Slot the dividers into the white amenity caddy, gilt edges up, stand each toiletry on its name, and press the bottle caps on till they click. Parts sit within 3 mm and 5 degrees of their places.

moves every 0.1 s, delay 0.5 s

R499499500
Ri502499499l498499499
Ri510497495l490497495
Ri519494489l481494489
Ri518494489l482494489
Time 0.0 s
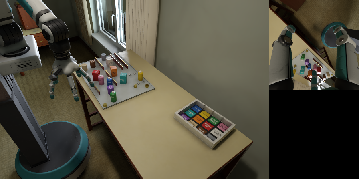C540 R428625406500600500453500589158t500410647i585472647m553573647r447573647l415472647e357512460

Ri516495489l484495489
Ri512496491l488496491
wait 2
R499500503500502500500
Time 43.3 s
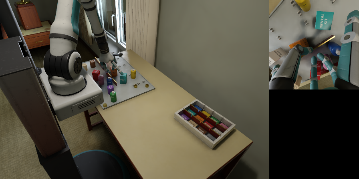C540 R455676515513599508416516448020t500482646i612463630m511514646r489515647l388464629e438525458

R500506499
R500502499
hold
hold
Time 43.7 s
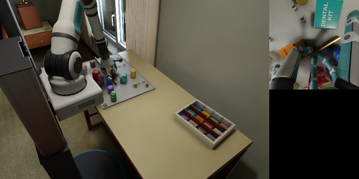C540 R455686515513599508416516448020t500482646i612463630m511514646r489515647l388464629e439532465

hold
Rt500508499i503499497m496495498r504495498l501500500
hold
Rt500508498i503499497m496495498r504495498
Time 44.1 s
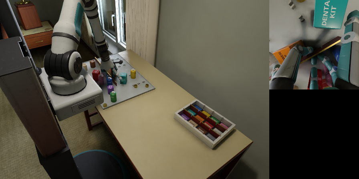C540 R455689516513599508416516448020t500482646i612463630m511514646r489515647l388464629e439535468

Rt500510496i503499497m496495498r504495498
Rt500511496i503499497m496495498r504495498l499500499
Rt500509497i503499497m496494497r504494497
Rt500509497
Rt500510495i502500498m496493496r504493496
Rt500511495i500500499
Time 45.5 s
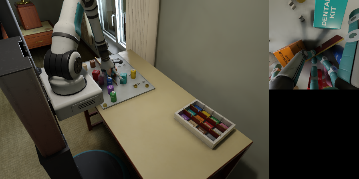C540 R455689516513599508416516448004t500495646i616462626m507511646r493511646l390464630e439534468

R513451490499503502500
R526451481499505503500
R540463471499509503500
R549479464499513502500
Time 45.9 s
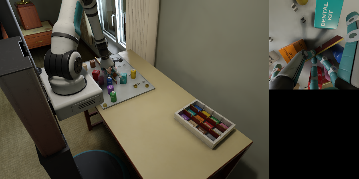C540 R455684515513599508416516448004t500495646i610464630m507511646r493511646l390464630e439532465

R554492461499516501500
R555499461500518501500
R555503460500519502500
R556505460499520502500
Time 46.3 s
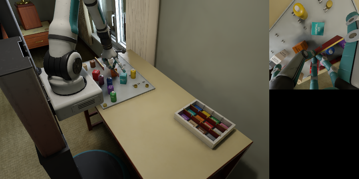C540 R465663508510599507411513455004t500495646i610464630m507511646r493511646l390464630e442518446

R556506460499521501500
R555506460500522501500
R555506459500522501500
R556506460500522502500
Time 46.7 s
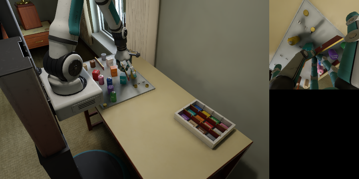C540 R486661494509599505403510476004t500495646i610464630m507511646r493511646l390464630e449516440

R556506460501523502500
R556505460501523501500
R555505459501522501500
R555506459501521501500
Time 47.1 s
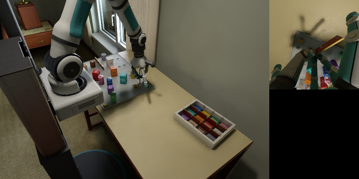C540 R510664477506600502400506507004t500495646i610464630m507511646r493511646l390464630e461518435

R555506460501521501500
R555506460501520501500
R554506460501518500500
R554506460500517500500
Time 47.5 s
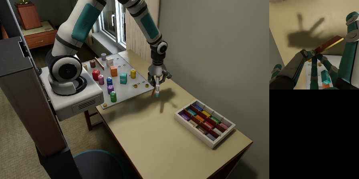C540 R534666461503600502408502539004t500495646i610464630m507511646r493511646l390464630e474523429

R552506463500515500500
R547507466500512499500
R536507473499508499500
R524507482499504499500
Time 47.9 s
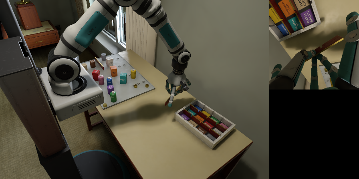C540 R558669444502600504424499565004t500495646i610464630m507511646r493511646l390464630e488531422

R511506491
R502506497
R499504500500500499500
hold
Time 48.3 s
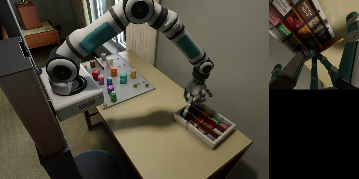C540 R580672428502600504439498579004t500495646i610464630m507511646r493511646l390464630e500543415

R499500500
hold
hold
hold
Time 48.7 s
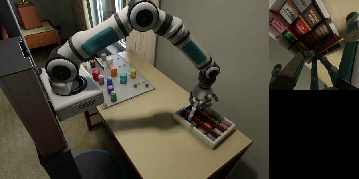C540 R585675425502600503441499581004t500495646i610464630m507511646r493511646l390464630e504549413

R499499500
R498499501
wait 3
R499502500497500499500
R498504501495499498500
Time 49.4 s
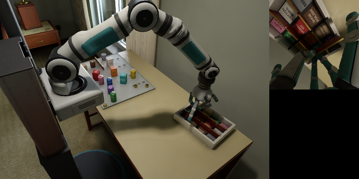C540 R585676425503600503441499581004t500495646i610464630m507511646r493511646l390464630e504549413

R498503501496499498500
hold
R499499500
hold
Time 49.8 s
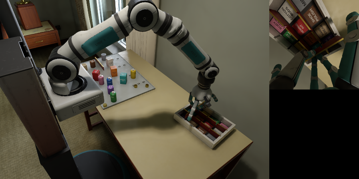C540 R584676425503600503441500581004t500495646i610464630m507511646r493511646l390464630e504548413

hold
hold
R500501498
R500502498
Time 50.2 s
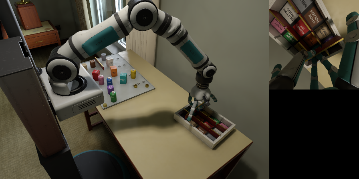C540 R584677426505600498440505580004t500495646i610464630m507511646r493511646l390464630e504549414

R500503499
R500502500
R499501500
R498500501
R498501501
R498501501
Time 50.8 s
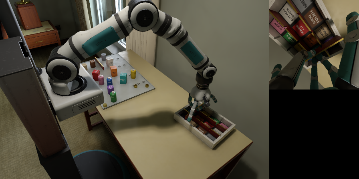C540 R584678425505600498440504580004t500495646i610464630m507511646r493511646l390464630e504549414

R498502500
R497503499
R498503498
R500502498
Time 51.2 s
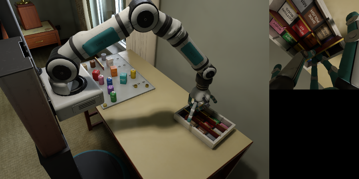C540 R584679426505600498440504580004t500495646i610464630m507511646r493511646l390464630e505550415

R501501498
R500501498
R500502500498500501500
R500503502497500502500
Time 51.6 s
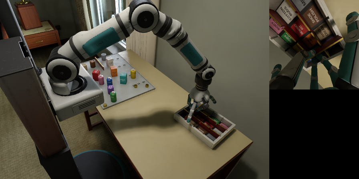C540 R584680426505600498440505580004t500495646i610464630m507511646r493511646l390464630e505550415

hold
hold
hold
hold
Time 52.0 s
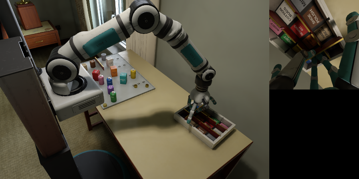C540 R584681425505600498440504580004t500494646i610464630m507511646r493511646l390464630e505551414

R499501499499499500500
R499502498498499500500
R500502499
R500501500499500500500
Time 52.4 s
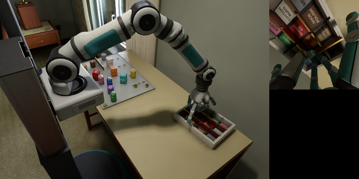C540 R584682426503600495440506580004t500494646i610464630m507510646r493511646l390464630e506553416

R499500501
R498500502
R498500500
R497500499
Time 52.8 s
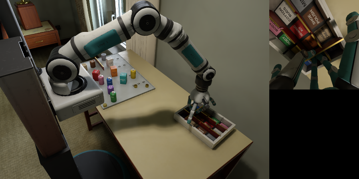C540 R584683425503600494439507579004t500495646i610464630m507511646r493511646l390464630e506553416

R498500498
R500500498
R500501498
R499501500
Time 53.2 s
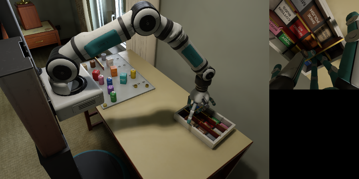C540 R584684426503600493439507579004t500494647i610464630m507511646r493511646l390464630e506554416

hold
hold
hold
R499504499499500498500
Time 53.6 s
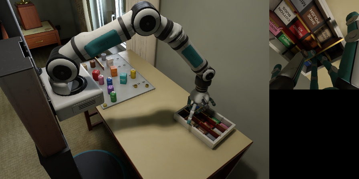C540 R584684425503600493439507579004t500494646i610464630m506511646r493511646l390464630e507554416

R498508499498500496500
R499507500
R499504499
R499502499
hold
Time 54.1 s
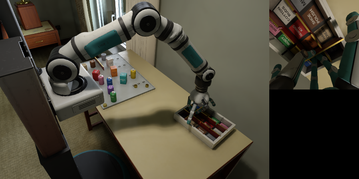C540 R584685425503600493439508579004t500494646i610464630m506511646r493511646l390464630e507555416

hold
Rt500505497i501500499m498496498r502496498l499500499
R499500499t500499500i501500500m499500500r500500501l500499500
Ri501500500m500501500r500501500l499500500
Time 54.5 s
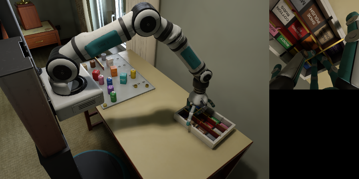C540 R584687425506599491440511579004t500495646i610464630m506511646r493511646l390464630e507555417

Ri499500500m501501500r500501500l499500500
Rt500499500r500500499l501501500
R499497500i499500500m501501499r499501499l501500500
R499491500t500495499i501500499m503504499r497504499
R498483501t500490500i502500499m506506500r494506500l498499499
R489477509500498500500i501500501m505504501r496504501l497499499
R478475519501496500500i503499498m502501501r498501501l498499499
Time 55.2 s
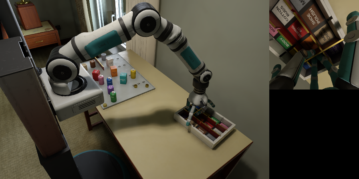C540 R584688425506599491440511579008t500493647i610464631m507512646r492513647l389464630e507555417

R465478530501494501500i502499499r501499501
R456483539502491502500m499498501r501498500
R452489543502489502500m499498501r502498500l497499497
R450493543502489503500m499498500r501498500l496499496
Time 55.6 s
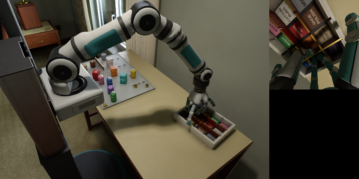C540 R583683426507599491440511579019t500486646i610465631m511516645r489516646l389464630e504550417

R450496543502488503500
R451496543502487503500l496499496
R451496543502486503500l498499498
R450496543503485503500
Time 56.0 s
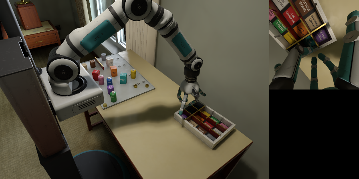C540 R568675440506600494431509572022t500482647i613463629m512516647r488516647l391464633e494538424

R451497544503485503500l497499497
R451497543502485504500
R451497543501484504500
R451496543501484504500
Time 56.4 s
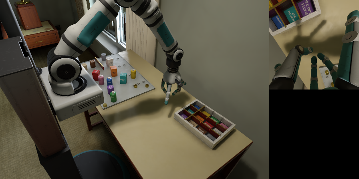C540 R549673457504600497420505560020t500482647i612463629m511515647r489515647l390464632e487533430

R451496543502484504500
R452496543502484504500
R452496543501484504500
R451496544501484504500
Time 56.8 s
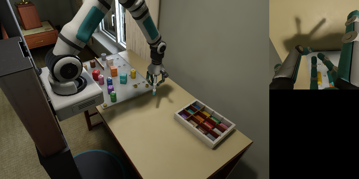C540 R527672476500600500409500541020t500482647i612463629m511515647r489514647l389464631e477529438

R451497544501484503500
R452496544501484503500
R452496543501485504500
R452497543500485504500
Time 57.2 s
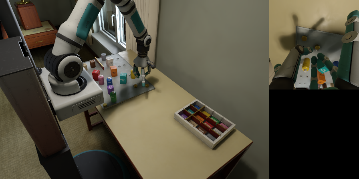C540 R506671495495600500402495517020t500482647i612463629m511515647r489514647l389464631e467528447

R452496544500486504500
R451496544500486504500
R451496543500487503500
R451497543500487502500
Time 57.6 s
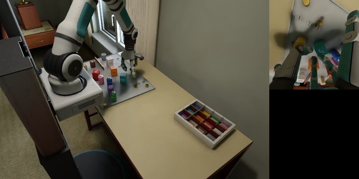C540 R481669516491600499401491490020t500482647i612463629m511515647r489514647l389464631e455530458

R451497543500488501500
R451499543501489501500
R454502541501491501500
R458506537501493500500
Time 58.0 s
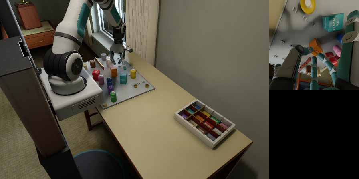C540 R463668533487599496405486472020t500482647i612463629m511515647r489514647l389464631e449535466

R469510526501496500500
R481513515
R492512506
R498508501
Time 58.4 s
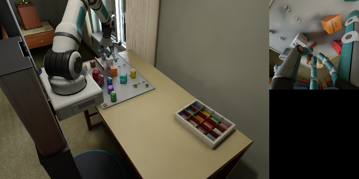C540 R441668552486599492412484455020t500482647i612463629m511515647r489514647l389464631e438544475

R500504499
hold
hold
R500499498
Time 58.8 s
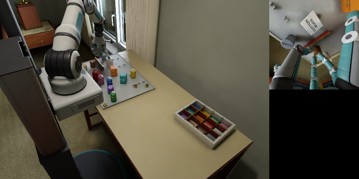C540 R427672564487599491415484449020t500482647i612463629m511515647r489514647l389464631e432556483

hold
hold
hold
hold
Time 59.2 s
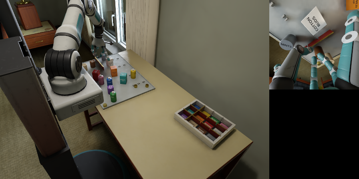C540 R426675565487599492415485449020t500482647i612463629m511515647r489514647l389464631e431558484

hold
R500499498
hold
R500498498
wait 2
R499507499
R498515499
R498517499
R499513499
R500508499
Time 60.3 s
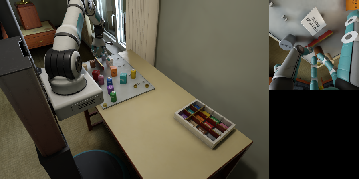C540 R426675565487599492415485449020t500482647i612463629m511515647r489514647l389464631e432557483

R500505498
hold
hold
hold
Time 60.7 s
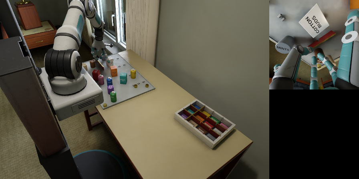C540 R426681565487599492415484449020t500482647i612463629m511515647r489514647l389464631e431562485

R500505499
R500510500
R500512500500500501500
R500509499
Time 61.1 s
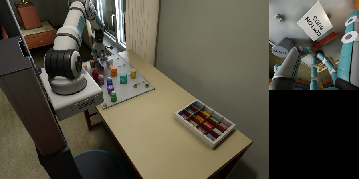C540 R426683565487599492415484449020t500482647i612463629m511515647r489514647l389464631e431563486

R500506499
R500503498
R499501498
hold
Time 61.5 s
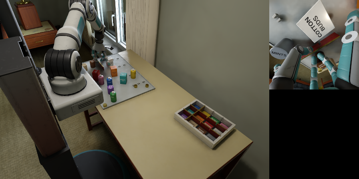C540 R426686565487599492415484449020t500482647i612463629m511515647r489514647l389464631e431564486

hold
hold
Rt500509498i503499497m496495498r504494497l497499497
hold
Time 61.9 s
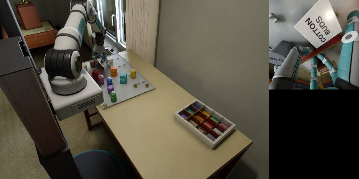C540 R426689565486599492415484449020t500482647i612463629m511515647r489514647l389464631e432567487

Rt500510497i503499497m496495498r504494497l497499497
Rt500511496i502499497m496495498r504495498l497499497
Rt500510496i502499498m496495497l497499497
Rm496494497r504496498l497499497
Rt500511496i499501501l497499497
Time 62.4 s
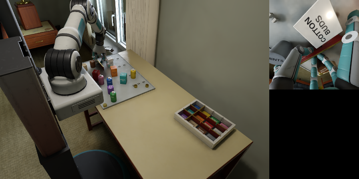C540 R426689565486599492415484449013t500487646i614463628m509513646r491512646l389464631e432567487

Rt500511495i500500499l497499497
Ri503499497r503495497l497499497
Ri503499497m496492496r503494497l497499497
hold
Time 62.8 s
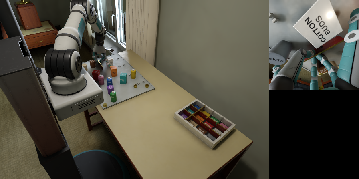C540 R426689565486599492415484449005t500493645i617462625m507510645r493510645l387463629e432567487

hold
R500491498
R501481498
R505468495501500499500
